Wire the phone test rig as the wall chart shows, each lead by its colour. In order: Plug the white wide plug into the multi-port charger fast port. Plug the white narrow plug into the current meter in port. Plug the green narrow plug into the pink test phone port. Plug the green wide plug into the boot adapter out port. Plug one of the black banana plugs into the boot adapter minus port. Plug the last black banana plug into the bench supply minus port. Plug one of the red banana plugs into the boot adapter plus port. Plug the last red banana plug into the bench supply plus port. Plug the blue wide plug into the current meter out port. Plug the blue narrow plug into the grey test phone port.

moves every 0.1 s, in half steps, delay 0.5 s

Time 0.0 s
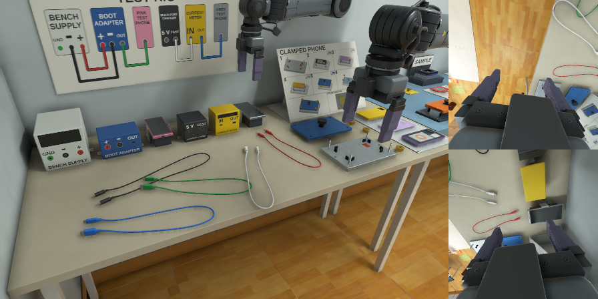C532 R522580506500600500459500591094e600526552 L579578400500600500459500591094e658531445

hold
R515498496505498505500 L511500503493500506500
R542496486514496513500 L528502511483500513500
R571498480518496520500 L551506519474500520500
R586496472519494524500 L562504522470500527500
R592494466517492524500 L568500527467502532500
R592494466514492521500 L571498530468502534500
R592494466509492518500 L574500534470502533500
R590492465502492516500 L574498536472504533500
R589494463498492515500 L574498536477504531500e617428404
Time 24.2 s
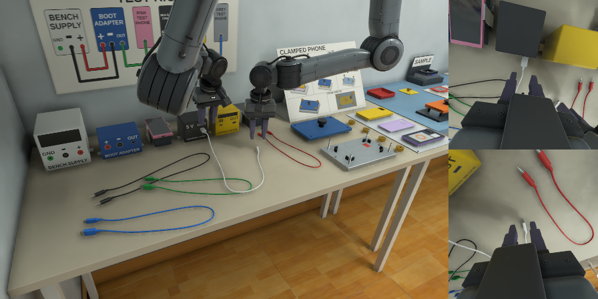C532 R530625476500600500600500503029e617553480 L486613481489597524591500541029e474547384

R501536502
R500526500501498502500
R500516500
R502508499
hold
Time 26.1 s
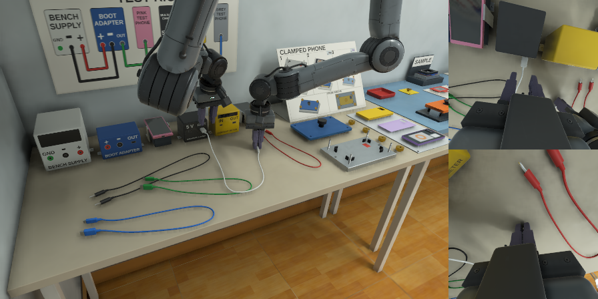C532 R530635476500600500600500507006e616553476 L486613481489597524591500541029e474547384

R462458496500478539500e532482450 L536484459527500462500
R462464498500478539500e524482450 L539484462527500463500
R464468496500476539500e516486460 L540488464529502463500
R463472494500476539500e507492481 L543492467532502464500
R462474496502476537500 L543496474530500467500
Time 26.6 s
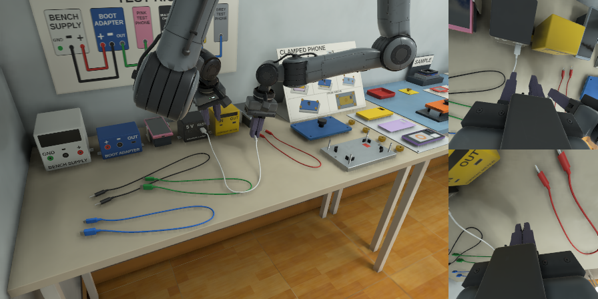C532 R525620475478597496596523518006e626550469 L493607473514591540587470539029e476540365

R470480496502478529500 L540504489522500475500
R476486496501484518500 L532512504514500484500
R487492499501490510500 L519508507
R496498501501496504500 L507504502501500498500
hold
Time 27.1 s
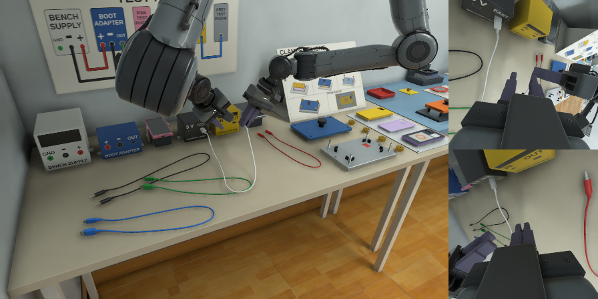C532 R514611474445583488575555538006e630547462 L504604462542567562570433524029e479530349

L500500500
hold
hold
L507508509
L515516519
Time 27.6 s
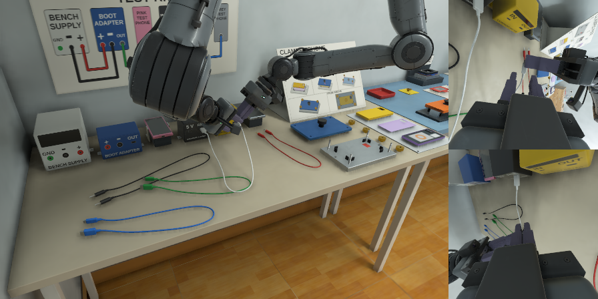C532 R510608474437576482562563546006e629548464 L510606462549556567563424518029e482532350

R500500500 L519518524
L517518522
L512514515
L507508511
L504504505
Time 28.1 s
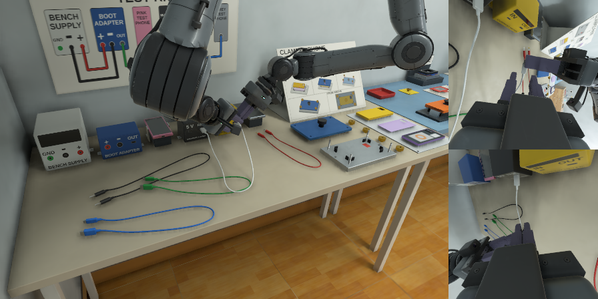C532 R510608473437576482563563546006e629548464 L511607464549556567563424518029e483534352

hold
hold
L500500500500500500471
hold
hold
